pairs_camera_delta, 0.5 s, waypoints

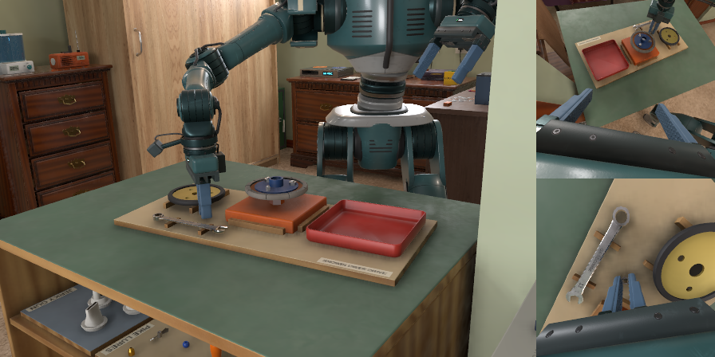R -125 63 1057, 5 95 29, -29 -27 92, 12. L 337 -208 1052, -53 85 3, -36 -25 90, 110. Base. Camera 396, -4 -95 -30

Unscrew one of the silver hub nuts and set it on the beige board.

R: position x=+1 y=+3 z=+0 rotation rx=-0.1 ry=+0.1 rz=+0.1 grip=+15 | L: position x=+0 y=+0 z=+0 | base forward=+0 left=+0 turn_left=+0.0
